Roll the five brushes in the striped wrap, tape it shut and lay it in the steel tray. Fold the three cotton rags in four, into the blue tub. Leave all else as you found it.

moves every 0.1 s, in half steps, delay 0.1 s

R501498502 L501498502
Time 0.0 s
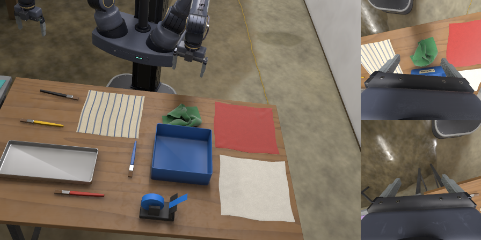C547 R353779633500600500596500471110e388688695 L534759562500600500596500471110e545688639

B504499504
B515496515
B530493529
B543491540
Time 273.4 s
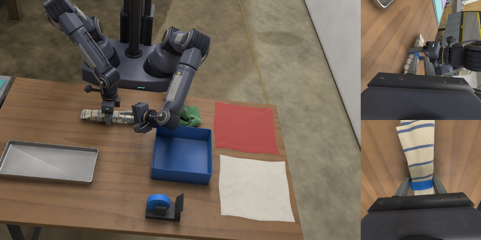C547 R455811535500600501503499600058e406700567 L470786516425548545475416549017e536714551

R500498503499500498496
hold
R500500500500500500497
hold
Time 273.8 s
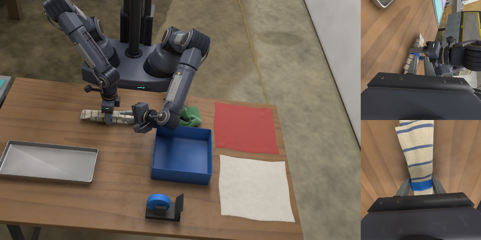C547 R455811535500600500503500600051e406700567 L470786516425548545475416549017e536714551

hold
R500498503498500501497
hold
R501498502500500500500
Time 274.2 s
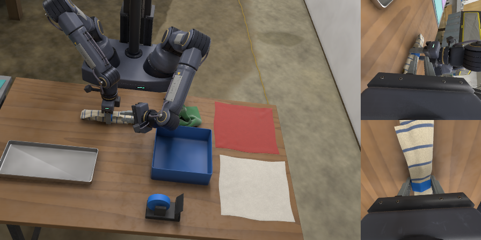C547 R455811535500600500503500600049e406700567 L470786516425548545475416549017e536714551

hold
R498500501500500500497
R498500501500500500496
R500498503
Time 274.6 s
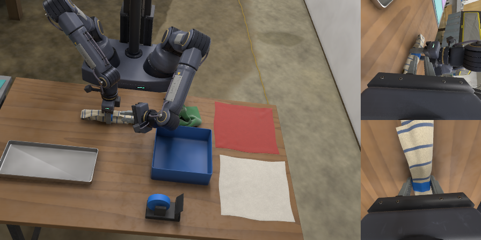C547 R455811535500600500503500600046e406700567 L470786516425548545475416549017e536714551

hold
hold
hold
hold
hold
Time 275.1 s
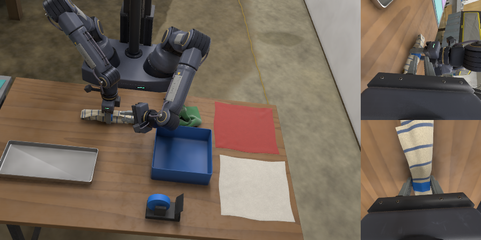C547 R455811535500600500503500600046e406700567 L470786516425548545475416549017e536714551

hold
hold
hold
hold
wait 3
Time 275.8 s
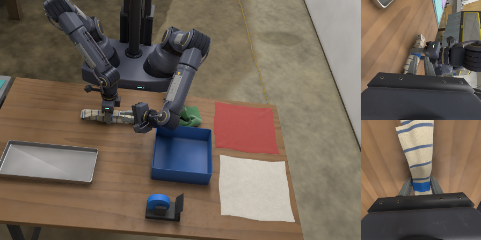C547 R455811535500600500503500600045e406700567 L470786516425548545475416549017e536714551

hold
hold
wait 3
R500500503500500500516
hold
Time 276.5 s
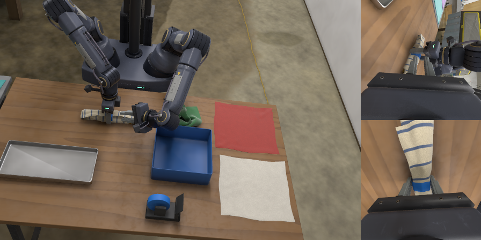C547 R455811535500600500503500600045e406700567 L470786516425548545475416549017e536714551

hold
hold
hold
R500498503
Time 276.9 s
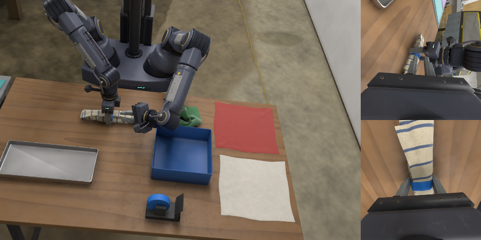C547 R455811535500600500503500600061e406700567 L470786516425548545475416549017e536714551

R500498503500500500519
hold
hold
hold
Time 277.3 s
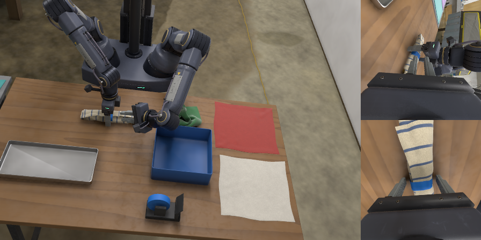C547 R455811535500600500503500600080e406700567 L470786516425548545475416549017e536714551

R500492503
R500482503
R498468501
R497454500
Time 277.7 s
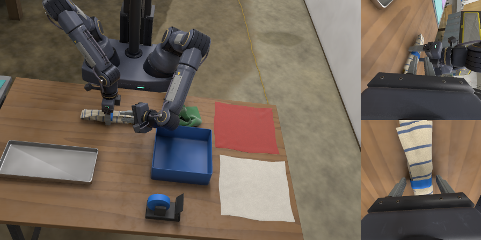C547 R455807535500600500503500600080e405698569 L470786516425548545475416549017e536714551

R497454503
R500460503
R498474501
hold
